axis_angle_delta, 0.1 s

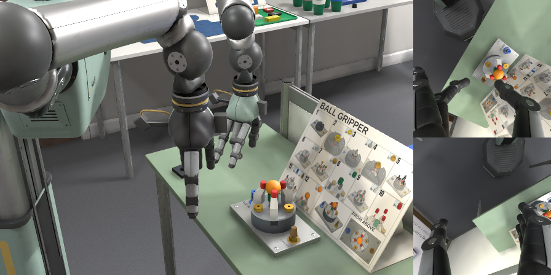R 361 -303 396, 0 0 -100, 0 100 0, 126, tips 0 -75 145, 23 74 147, 0 74 147, -23 74 147. L 452 67 263, 0 1 -100, 51 86 0, 45, tips 0 32 145, 23 -101 131, 0 -30 147, -23 -103 129. Base. Camera 440 -1092 897, -6 88 -46, 100 5 -4

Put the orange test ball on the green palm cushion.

done
